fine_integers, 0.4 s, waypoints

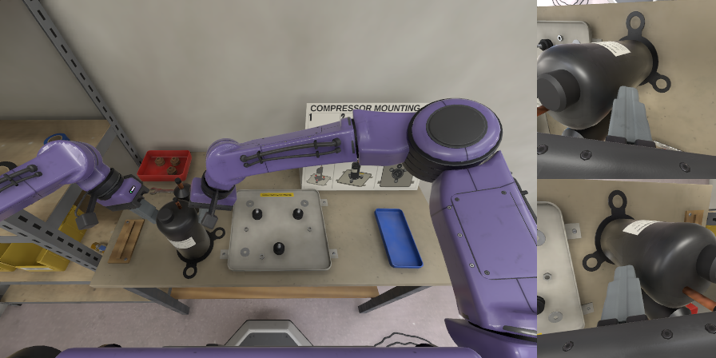R 397 164 163, -7 42 -91, -15 89 42, 0. L 397 285 163, -7 -42 -91, 14 90 -42, 0. Base. Head 0 52. Camera 126 1 664, 62 0 -79, 0 -100 0
39742,16440,16295,2473,-30210,-6696,0,39675,28485,16252,-2367,-30219,6708,0,0,0,0,-12,9075

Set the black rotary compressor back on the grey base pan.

39603,17586,16416,2475,-30218,-6736,0,39563,27327,16239,-2360,-30236,6741,0,5,2,-3,15,9048
